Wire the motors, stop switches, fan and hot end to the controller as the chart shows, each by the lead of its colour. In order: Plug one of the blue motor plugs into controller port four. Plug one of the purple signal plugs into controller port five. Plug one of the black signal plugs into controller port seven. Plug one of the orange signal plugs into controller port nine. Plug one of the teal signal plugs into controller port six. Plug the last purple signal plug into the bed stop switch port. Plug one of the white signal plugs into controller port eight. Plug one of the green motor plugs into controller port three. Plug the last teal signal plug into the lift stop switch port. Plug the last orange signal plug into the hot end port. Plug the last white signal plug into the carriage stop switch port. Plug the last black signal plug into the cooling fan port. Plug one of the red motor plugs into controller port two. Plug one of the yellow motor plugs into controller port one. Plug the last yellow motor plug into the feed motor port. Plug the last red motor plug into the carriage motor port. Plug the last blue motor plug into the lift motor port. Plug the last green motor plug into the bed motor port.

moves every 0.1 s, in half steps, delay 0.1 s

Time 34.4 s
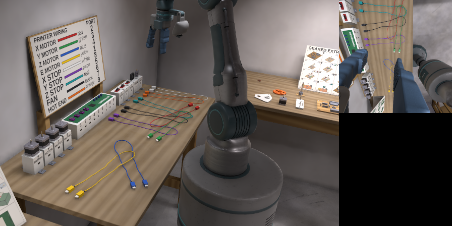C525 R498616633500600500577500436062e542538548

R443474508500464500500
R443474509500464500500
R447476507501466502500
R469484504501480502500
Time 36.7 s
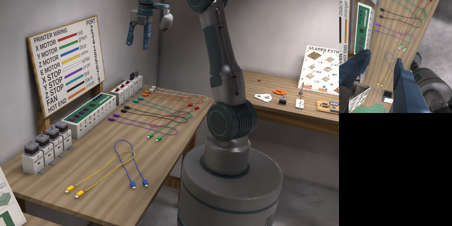C525 R480612626501600500594499467059e534540549

R472526406499494498500
R469528403497494499496
R469528398497494499500
R471526398497494499500
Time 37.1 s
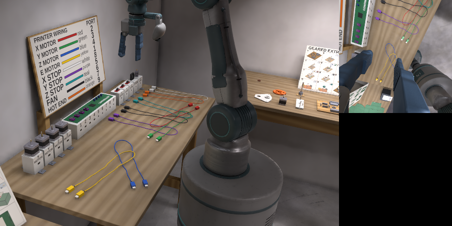C525 R473619605503600500596497471055e536535538

R470526398498494499500
R469526399498494499497
R468528399498494499500
R470528398498494499500
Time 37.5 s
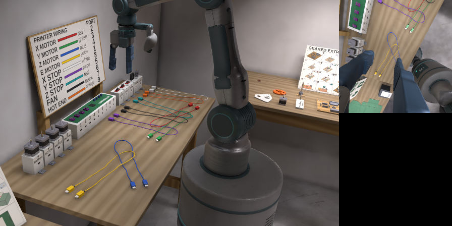C525 R467625583505600500597496475052e537533529

R469528400
R470526400498496499497
R469526400498494499500
R470526400498494498500
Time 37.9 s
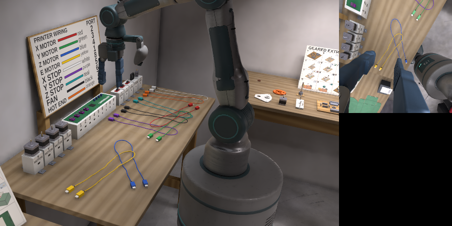C525 R460631561506600499598494479049e536532523

R471528400498494498500
R468528400498494500497
R469528400498494500500
R469526400498494498500
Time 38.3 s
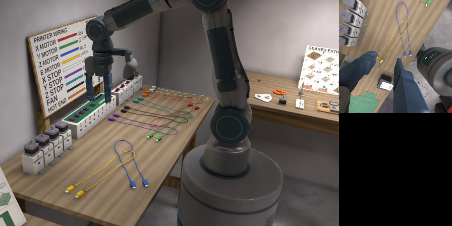C525 R453638540508600500598492483046e532533519

R470526401498494498500
R469528401498494498497
R470528401496494499500
R470526401496494500500
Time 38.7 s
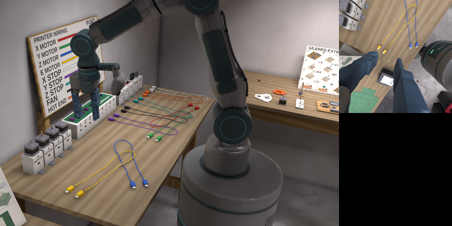C525 R447644518510599500599490488043e525535513

R469526403498494500500
R470526401498496498497
R469528400498496498500
R470528402498494498500
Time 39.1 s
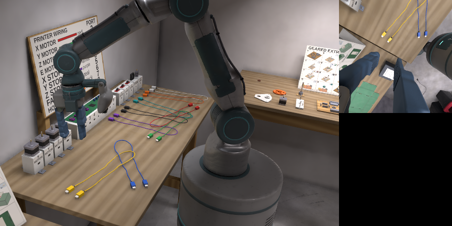C525 R440651496512599500599488492040e516539506

R471526402498494498500
R470526402498494500500
R469528401498494500500
R470528403498494498496
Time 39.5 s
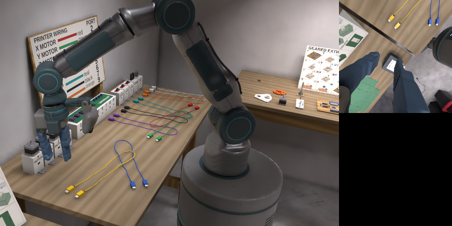C525 R433657474513599501599487496040e506545497

R469526403498494498500
R471526402498496500500
R472526402498496500500
R470526402498494498497
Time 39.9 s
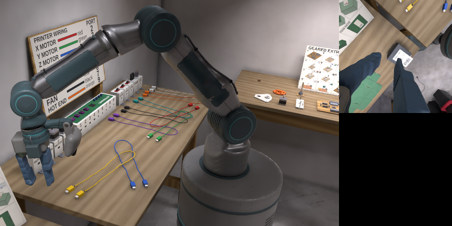C525 R426664453515599501599485500036e497555486

R469528404498494498500
R470528405498494500500
R473526405498494500500
R476522413498496500500
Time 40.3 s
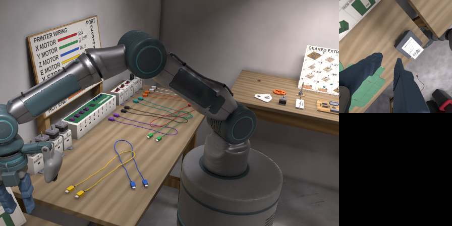C525 R419670432517599502598483505033e488569474

R487514447498498500500
R497502484
hold
hold
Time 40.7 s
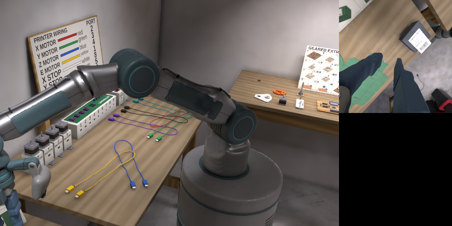C525 R416673422517598502598483507033e484579467

hold
hold
R502498502
R504498504
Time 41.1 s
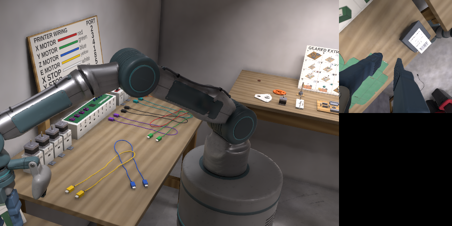C525 R416673422517599501598483507033e484579467

hold
hold
hold
B500498500
B501493502
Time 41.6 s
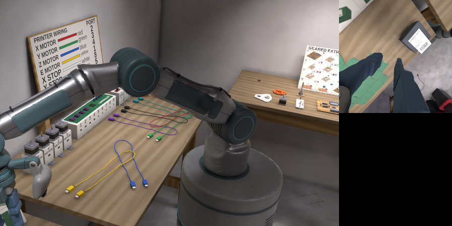C525 R416673423517599501598483507033e484579467

B503486504
B505478506
B506470507
B507463509
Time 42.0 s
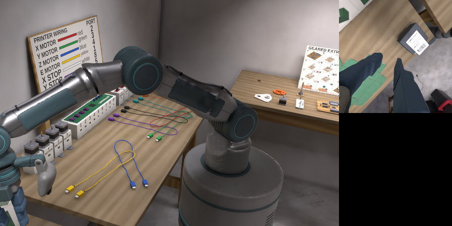C525 R419673426517599502598483508033e487578472

B509457511
B510451512
B511446514
B512441515
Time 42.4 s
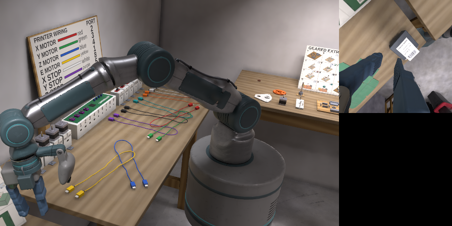C525 R429673439517599502598483511033e495578486

B513437516
B514434516
B514433517
B514431518
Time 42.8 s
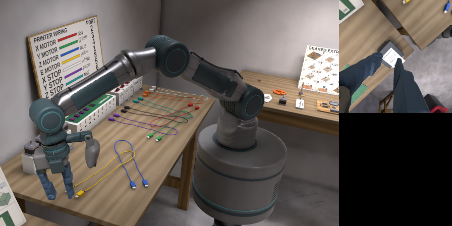C525 R443673458517599503597483515033e506579509

B514430518
B515430517
B515432517
B514434517
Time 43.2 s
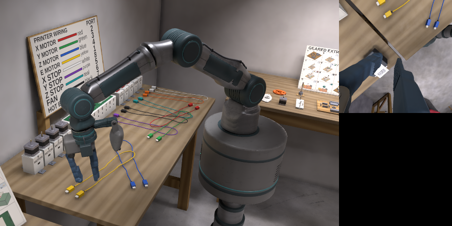C525 R457673480517599504596483521033e517579534

B513437516
B512441515
B511445514
B510450513
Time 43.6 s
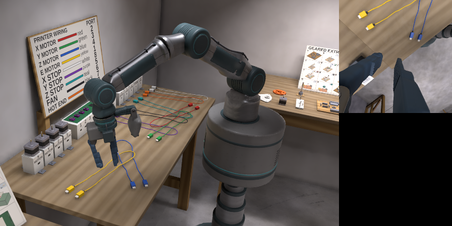C525 R468673501516599504595483525033e526579558

B509456511
B508462509
B506469508
B505476506
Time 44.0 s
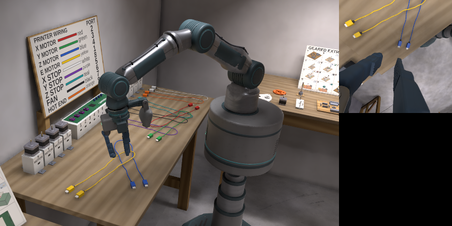C525 R476673517516599505594483528033e532579575

B503484504
B502492502
hold
hold
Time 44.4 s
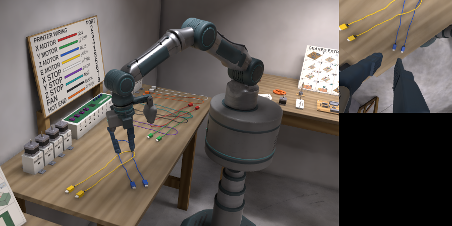C525 R479673523516599505594483530033e534579582

hold
hold
R503498503
R504506501e497516497
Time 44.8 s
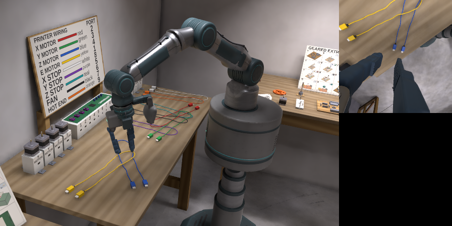C525 R479673523516599505594483530033e534579582

R504520501e497530497
R504534501e497544497
R502544501e495552496
R502546501e495552496
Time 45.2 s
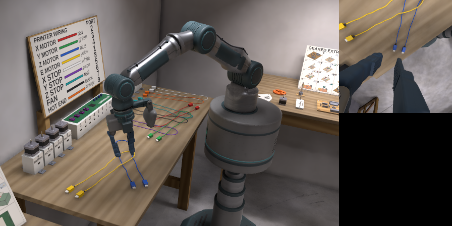C525 R479678523516599505594483530033e534583582

R503542503e497548497
R503540503e497548497
R504536501e497548497
R504534501e497548497
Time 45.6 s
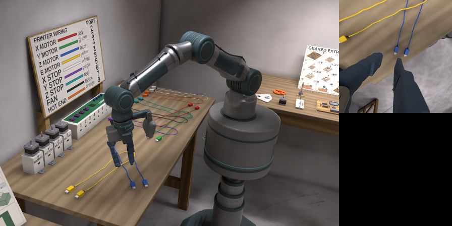C525 R479689523516599505594483530033e533593582

R504536501e497548497
R501536503e497548497
R501534503e497548497
R504526501e498544499
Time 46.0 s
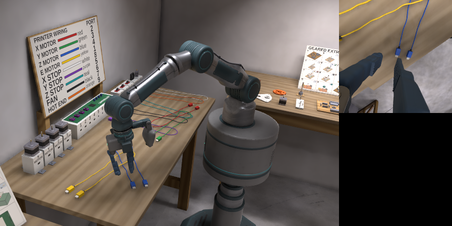C525 R479697522516599505594483530033e533602582

R504512501e499530497
hold
hold
hold
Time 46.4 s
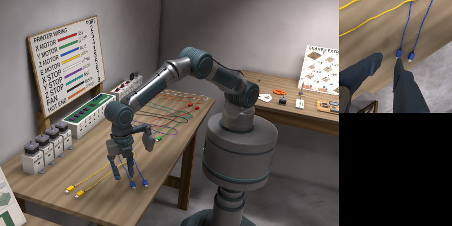C525 R479701523516599505594483530033e534607582

hold
R515518518500498500494
R527536534500496500491
R528544536
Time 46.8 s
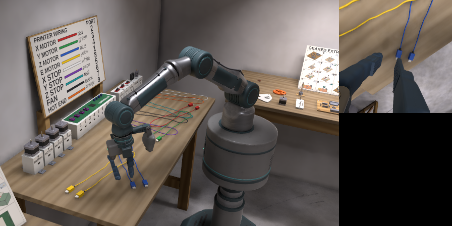C525 R480703524516599506594483530033e534605582

R524544529499498502500
R515540518
R508532507500498500500
R504526501
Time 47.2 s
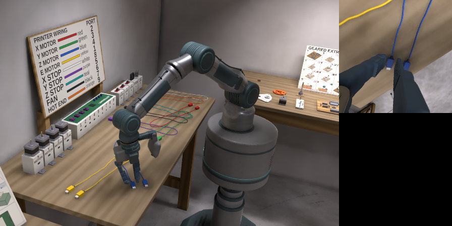C525 R484712530515599505593484532024e535602584

R500520500500500500488
R498508499
R496506499
hold
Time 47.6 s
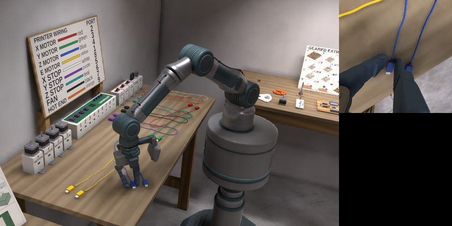C525 R484716530516599506593483532023e534605583

R496506499499500502492
R497506501499500502492
R497506501499500502492
hold
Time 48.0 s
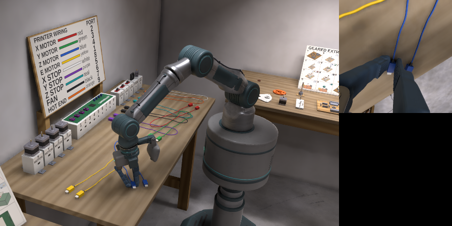C525 R484716530516598506593483532015e534605583

hold
R499482504499506502500
R497458509499512502500
R496428518500518500500
R494418527500524500500
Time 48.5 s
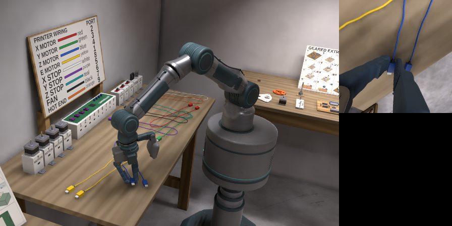C525 R483711531516599504595483527015e534603584

R488436538500530500500
R482460549500534498500
R478480555500536498500
R478490558500538498500
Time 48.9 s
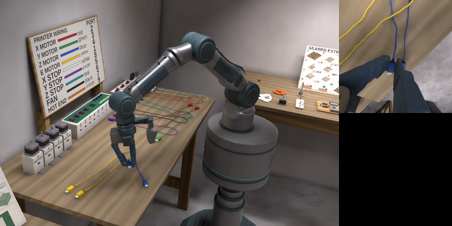C525 R479699540517598501598483504015e536595592

R478496560500538500500
R476496560500538500500
R478498560500538500500
R478498558500536500500
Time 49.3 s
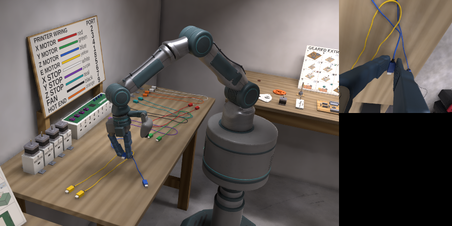C525 R473699552518598495595482475015e534591600

R477496557500536500500
R477496560500538500500
R475496560500538500500
R475498559500536500500
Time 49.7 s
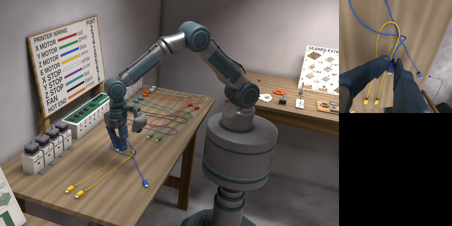C525 R468699565516598490584481449015e532588608

R476498558500536500500
R477498560500538500500
R477496559498538501500
R475496559499538501500
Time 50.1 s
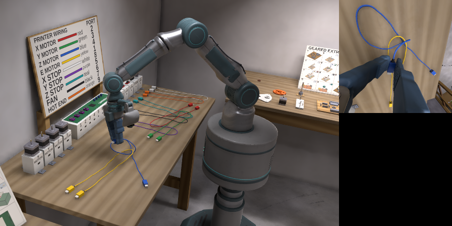C525 R462699577513598486566481428015e530586615

R478496560500538500500
R476498559500538500500
R477498559500536500500
R477498560500536500500
